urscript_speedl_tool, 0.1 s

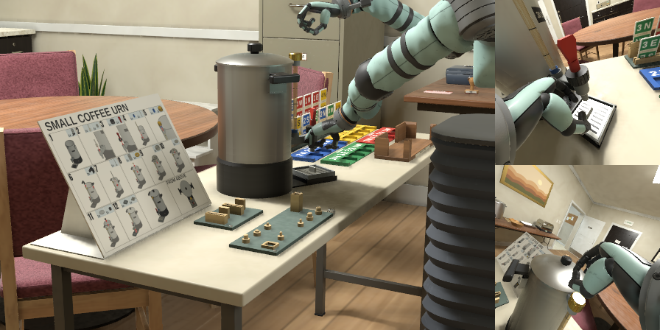R 146 145 1999, -47 79 -40, -87 -49 6, 0, tips 14 33 89, 17 43 91, 6 37 57. L 199 461 2046, -1 88 48, 100 2 -3, 12, tips 14 -22 91, 14 -56 92, 5 -37 62. Base. Camera 548, 0 24 97, 100 0 0

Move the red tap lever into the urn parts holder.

speedl(in_tool([-0.004, 0.000, 0.000, 0.00, 0.00, 0.00]), a=5) # right
rq_move(255) # right
set_thumb([0.000, 0.000, 0.000]) # right
set_index([0.000, 0.000, 0.000]) # right
set_middle([0.000, 0.000, 0.000]) # right
speedl(in_tool([0.000, 0.000, 0.000, 0.00, 0.00, 0.00]), a=5) # left
rq_move(214) # left
set_thumb([0.000, 0.000, 0.000]) # left
set_index([0.000, 0.000, 0.000]) # left
set_middle([0.000, 0.000, 0.000]) # left
set_base([0.001, -0.029, 0.03])
